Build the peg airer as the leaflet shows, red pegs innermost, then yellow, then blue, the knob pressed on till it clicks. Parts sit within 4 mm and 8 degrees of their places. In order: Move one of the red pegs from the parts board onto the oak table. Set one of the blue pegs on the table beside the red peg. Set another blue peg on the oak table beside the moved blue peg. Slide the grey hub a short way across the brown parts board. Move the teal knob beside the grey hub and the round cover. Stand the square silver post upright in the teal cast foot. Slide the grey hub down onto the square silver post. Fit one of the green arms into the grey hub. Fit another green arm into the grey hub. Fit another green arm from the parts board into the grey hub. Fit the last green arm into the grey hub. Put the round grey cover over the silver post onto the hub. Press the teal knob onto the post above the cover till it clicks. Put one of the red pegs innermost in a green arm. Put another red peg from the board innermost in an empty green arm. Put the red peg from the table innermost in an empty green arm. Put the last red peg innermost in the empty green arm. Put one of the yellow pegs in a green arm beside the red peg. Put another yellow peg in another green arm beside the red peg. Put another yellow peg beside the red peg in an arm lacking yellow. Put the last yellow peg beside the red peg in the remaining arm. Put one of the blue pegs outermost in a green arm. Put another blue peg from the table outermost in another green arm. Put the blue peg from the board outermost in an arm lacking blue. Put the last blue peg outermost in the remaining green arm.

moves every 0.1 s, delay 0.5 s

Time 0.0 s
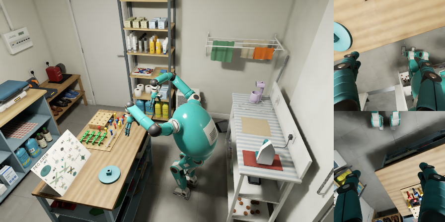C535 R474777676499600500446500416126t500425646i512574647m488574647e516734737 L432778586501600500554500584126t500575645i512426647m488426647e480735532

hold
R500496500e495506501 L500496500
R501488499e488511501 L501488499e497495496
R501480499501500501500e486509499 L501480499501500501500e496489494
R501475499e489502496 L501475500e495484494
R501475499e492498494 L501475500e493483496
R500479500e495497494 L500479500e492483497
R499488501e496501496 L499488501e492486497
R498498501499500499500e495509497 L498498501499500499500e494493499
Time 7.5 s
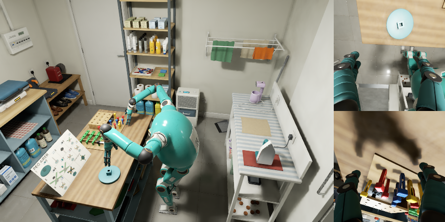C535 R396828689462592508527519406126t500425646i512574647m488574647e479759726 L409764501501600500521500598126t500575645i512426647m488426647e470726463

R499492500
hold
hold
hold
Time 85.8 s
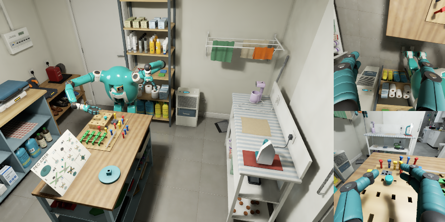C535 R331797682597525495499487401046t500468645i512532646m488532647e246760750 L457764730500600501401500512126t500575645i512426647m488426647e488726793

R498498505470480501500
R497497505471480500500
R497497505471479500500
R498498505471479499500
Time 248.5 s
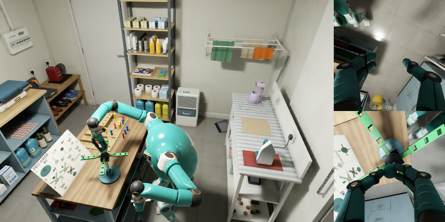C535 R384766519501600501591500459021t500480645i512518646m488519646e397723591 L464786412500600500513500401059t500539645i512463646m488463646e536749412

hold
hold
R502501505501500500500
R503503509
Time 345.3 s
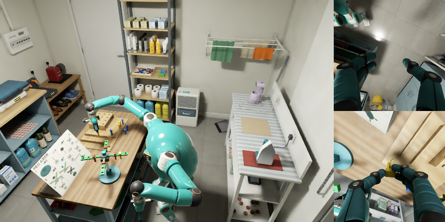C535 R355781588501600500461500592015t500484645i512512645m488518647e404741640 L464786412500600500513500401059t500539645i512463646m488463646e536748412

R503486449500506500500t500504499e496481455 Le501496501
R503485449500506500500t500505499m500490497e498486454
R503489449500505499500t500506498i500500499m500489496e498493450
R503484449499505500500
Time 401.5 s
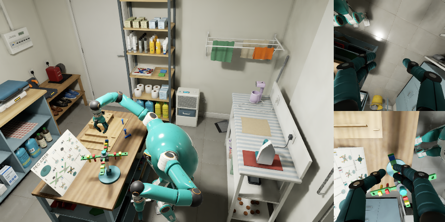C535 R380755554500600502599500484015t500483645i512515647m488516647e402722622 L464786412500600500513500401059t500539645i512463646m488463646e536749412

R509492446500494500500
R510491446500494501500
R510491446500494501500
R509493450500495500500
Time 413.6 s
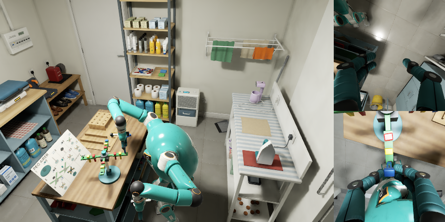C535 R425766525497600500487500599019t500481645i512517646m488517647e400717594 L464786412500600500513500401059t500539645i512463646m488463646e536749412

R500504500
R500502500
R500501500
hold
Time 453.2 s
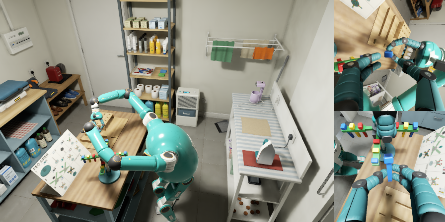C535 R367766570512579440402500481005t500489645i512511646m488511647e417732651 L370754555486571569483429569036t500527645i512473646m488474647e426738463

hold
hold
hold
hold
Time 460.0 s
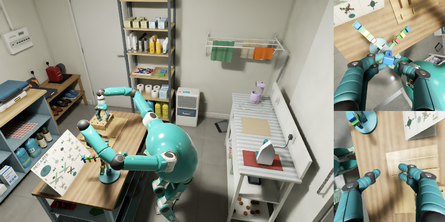C535 R367768608498596471406508532040t500471646i512528647m488528647e429736661 L383748514504595532566473570015t500516645i512481646m488487646e432728456

R501509516506508499500 L509502471492516506500e519491482
R501509516506508498500 L509507474492514505500t500495499i500508498e517497481
R501510516507508498500 L507516479494511504500t500495498i500510497
R501510516507508498500 L504524485496508503500
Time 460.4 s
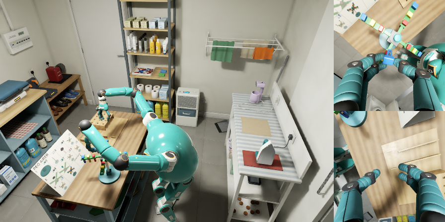C535 R368772616498598480410507544040t500471646i512528647m488528647e431737663 L387746500502598519583488554015t500516645i512481646m488487646e439721449

R501510515506508498500 L502528490497505502500i500509497
R501508515506508499500 L502528494498503501500
R501505510504505500500 L501528497499502500500
L500527499i500510496
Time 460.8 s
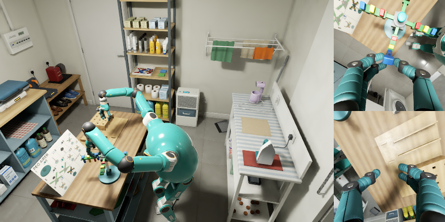C535 R369776623498599489417504556040t500471646i512528647m488528647e432738664 L390747487496600508594501534015t500516645i512481646m488487646e447718442

L500517500
L500506500
hold
Lt500493498i500510497m500501500
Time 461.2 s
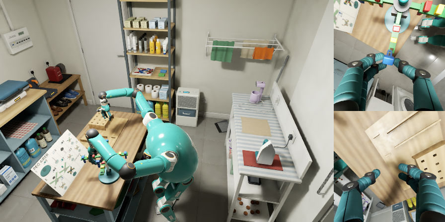C535 R369780630500600499424501565040t500471646i512528647m488528647e433739665 L392758482493600503597506526015t500516645i512481646m488487646e449723434

hold
Li500511497
hold
Li500509497m500499500
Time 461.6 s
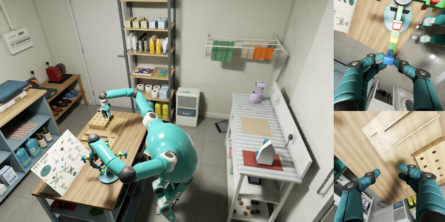C535 R369781631500600500425500567040t500471646i512528647m488528647e434739665 L392766482493600503597506525015t500517645i512482646m488487646e449726432

Lt500494498i500508497
Lt500495498m500498500
Li500507497
L501502500499499500500
L502504500499498499500i500510497
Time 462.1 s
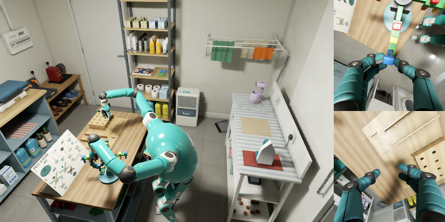C535 R369781631500600500425500566040t500471646i512528647m488528647e434739665 L392765482493600503597506525015t500517645i512482646m488487646e449726432

L503505500499498498500t500494498i500511497m500501500
L503505500499499498500t500493498m500502500
L501505500i500512496
L500505500500500499500i500511496m500501500
L500506500t500494498i500509497m500499500
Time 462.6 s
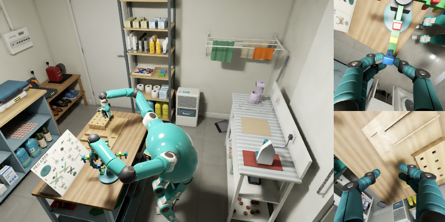C535 R369781631500600500425500566040t500471646i512528647m488528647e434739665 L392766482493600502596506526015t500516645i512481646m488486646e449726432

L500506500t500495498i500508497e502499499
L500504500i500507498
L500502500t500496498
hold
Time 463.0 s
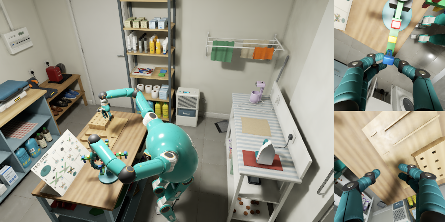C535 R369781631500600500425500566040t500471646i512528647m488528647e434739665 L393768482495600501596504527015t500516645i512482646m488487646e449727432

Li500509497
Lt500494498i500510497
Lt500493498i500511496m500501500
hold
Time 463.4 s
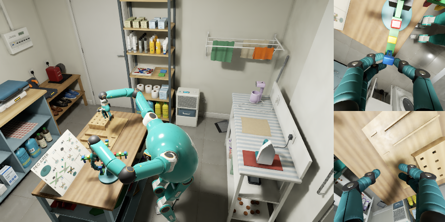C535 R369781631500600500425500566040t500471646i512528647m488528647e433739665 L393770482496600501596503527015t500516645i512481646m488487646e449727432

hold
L500506500i500509497
L500513500m500499500
L500516500t500494498i500508497
L500516501t500495498
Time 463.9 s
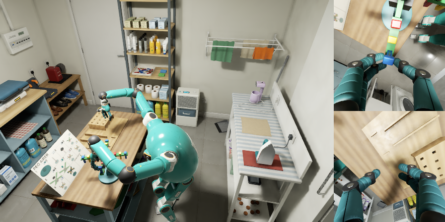C535 R369781631500600500425500566040t500471646i512528647m488528647e433739665 L393770482496600501596503527015t500517645i512481646m488487646e449727432

L499515501
L499514500500500501500i500510497
L500511500t500494498
L500508500
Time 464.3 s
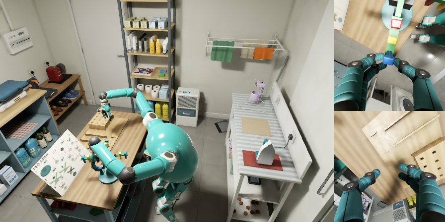C535 R369781631500600500425500566040t500471646i512528647m488528647e433739665 L393773482496600501596503527015t500517645i512482646m488487646e448728431

L500504500
L500502500
hold
hold
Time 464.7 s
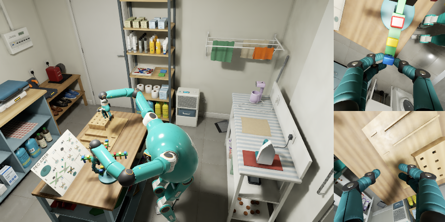C535 R369781631500600500425500566040t500471646i512528647m488528647e433739665 L392779482496600501596504527015t500517645i512481646m488487646e448731430

hold
Lt500497499i500505498
Lt500499500i500501500
Lt500502500i500498500m500498500
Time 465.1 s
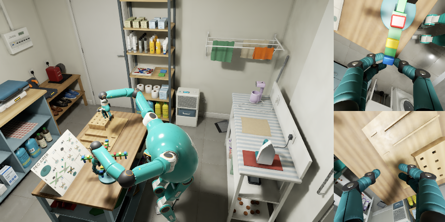C535 R369781631500600500425500566040t500471646i512528647m488528647e433739665 L393782482495600501596504527015t500517645i512481646m488487646e448732430

Lt500503500i500497500m500497500
Lt500504500i500496500m500495500
Lt500508500i500493500m500488500
hold
Li500498500
Lt500503500
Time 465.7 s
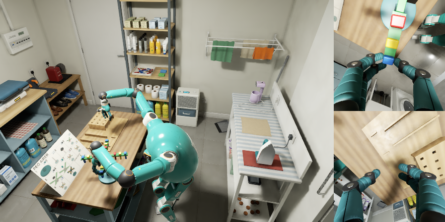C535 R369781631500600500425500566040t500471646i512528647m488528647e433739665 L393782482495600501596504527018t500518645i512480647m488486646e448732430

Li500501500
hold
Lm500500501
hold
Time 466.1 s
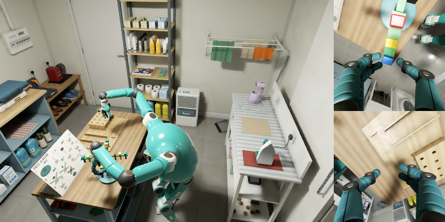C535 R369781631500600500425500566040t500471646i512528647m488528647e433739665 L393782482495600501596504527033t500525645i512473647m488476646e448732430

L500499500
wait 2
L500488500
L501467499
L508458493501498500500e510481502
L520465482501494499500
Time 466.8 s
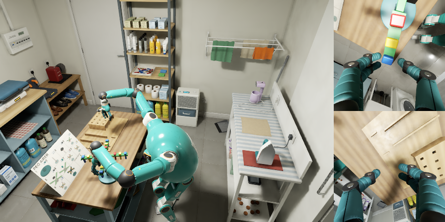C535 R369781631500600500425500566040t500471646i512528647m488528647e433739665 L393782482495600501596504527036t500527645i512474647m488474647e448732430

L530478472500490499500
L536490466500488499500
L538497464500487499500
L539499463500487498500
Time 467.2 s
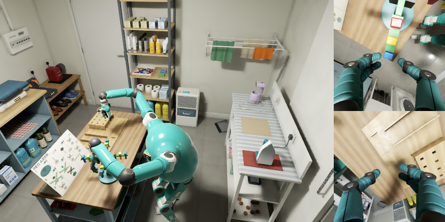C535 R369781631500600500425500566040t500471646i512528647m488528647e433739665 L393773482495600502596504527036t500527645i512474647m488474647e448729431

L538498464499487498500e543503479
L538498464499487498500e545503482
L539498464500487498500
L539499463500487498500
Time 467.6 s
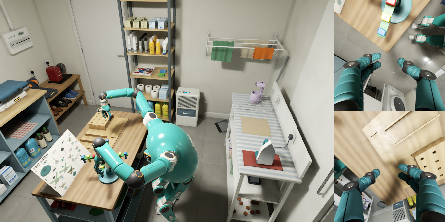C535 R369781630500600500425500566040t500471646i512528647m488528647e434739665 L406765470496600502591503541036t500527645i512474647m488474647e460725423

L539498463500487498500
L539498464500487498500
L530499472499490498500
L514499486499495499500
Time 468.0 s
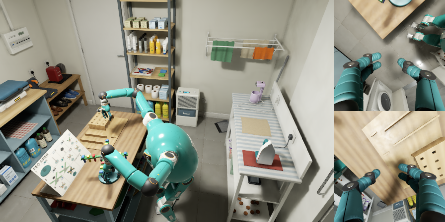C535 R369781631500600500425500566040t500471646i512528647m488528647e434739665 L422764454497600500581502558036t500527645i512474647m488474647e479727413

hold
L499500501
hold
hold
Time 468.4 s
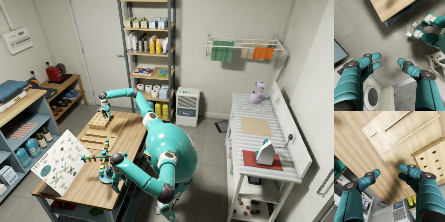C535 R369781630500600500425500566040t500471646i512528647m488528647e434739665 L439764438499600501569500573036t500527645i512474647m488474647e499732408

hold
hold
hold
hold
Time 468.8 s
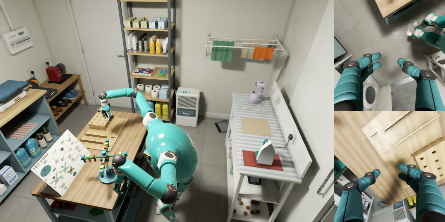C535 R369781631500600500425500566040t500471646i512528647m488528647e434739665 L441764437500600500567500574036t500527645i512474647m488474647e503734407

hold
hold
hold
hold
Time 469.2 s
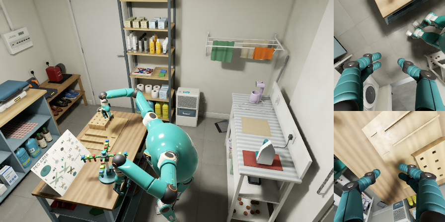C535 R369781631500600500425500566040t500471646i512528647m488528647e434739665 L441763437500600500567500574036t500527645i512474647m488474647e503734407

hold
hold
hold
hold
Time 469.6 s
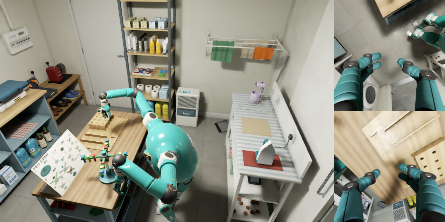C535 R369781631500600500425500566040t500471646i512528647m488528647e434739665 L441763437500600500567500574036t500527645i512474647m488474647e503734407

done
